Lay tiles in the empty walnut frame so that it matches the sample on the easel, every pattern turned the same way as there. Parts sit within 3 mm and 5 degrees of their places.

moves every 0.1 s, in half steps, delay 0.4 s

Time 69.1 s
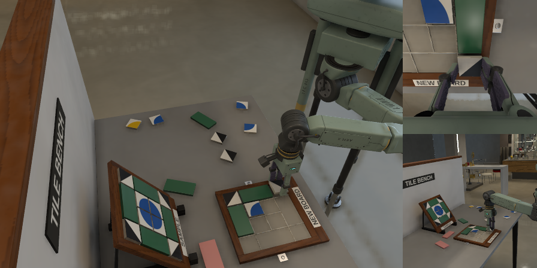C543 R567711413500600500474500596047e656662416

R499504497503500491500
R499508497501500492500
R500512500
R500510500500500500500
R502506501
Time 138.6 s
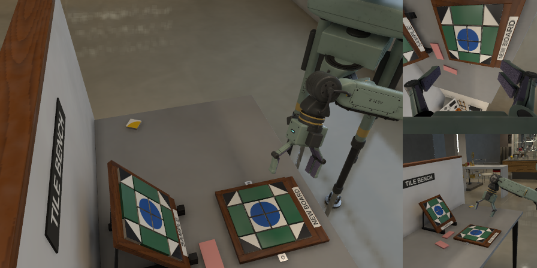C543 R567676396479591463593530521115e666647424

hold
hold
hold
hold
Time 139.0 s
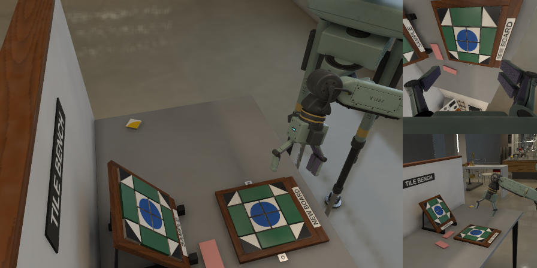C543 R567676396479591464593530521115e666647424

hold
hold
hold
hold
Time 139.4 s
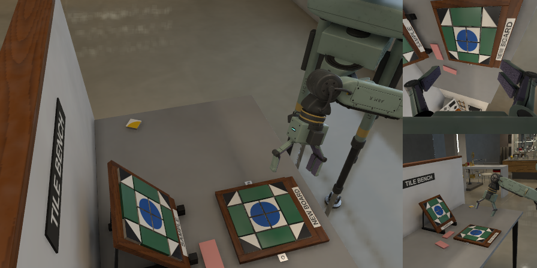C543 R567676396479591464593530521115e666647424

hold
hold
hold
hold
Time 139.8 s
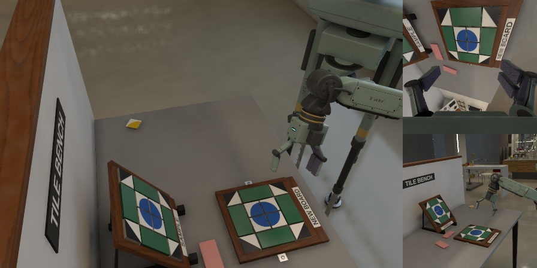C543 R567676396479591464593530521115e666647424

done
